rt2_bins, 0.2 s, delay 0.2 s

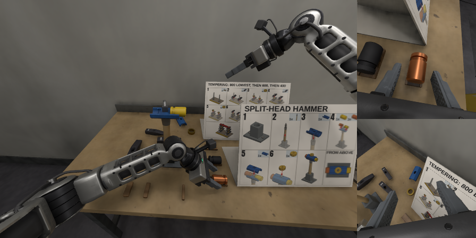R 567 -334 338, 57 47 -67, 64 -77 0, 70. L 327 -199 35, -18 -68 -71, -97 26 0, 54. Base. Head -12 35. Camera 126 -18 459, 80 -17 -57, -21 -98 0

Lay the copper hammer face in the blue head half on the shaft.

0 128 128 128 128 128 128 93 128 128 128 128 128 128 131 128 128 128 128 128
